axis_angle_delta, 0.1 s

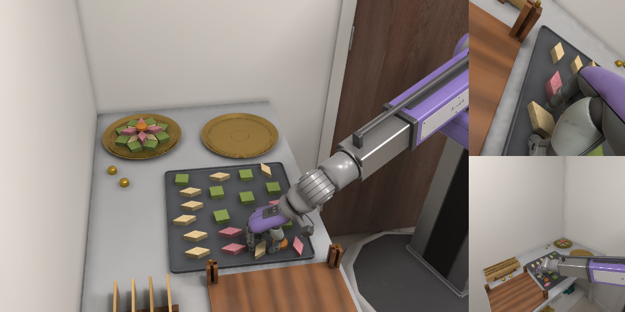R 743 4 838, 0 0 -100, 82 -57 0, 16, tips 15 23 122, 15 72 123, 7 36 87, -9 31 79, -18 32 71. Camera 1209 662 1753, -40 -68 -61, -87 49 2

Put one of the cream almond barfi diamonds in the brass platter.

position: 0.0 0.0 -0.1; rotation: -0.78 0.11 -0.61 0.1; gripper: 1.7; thumb: 0.0 0.0 0.0; index: 0.0 0.0 0.0; middle: 0.0 -0.1 -0.1; ring: 0.0 0.0 -0.1; little: 0.1 0.0 0.0
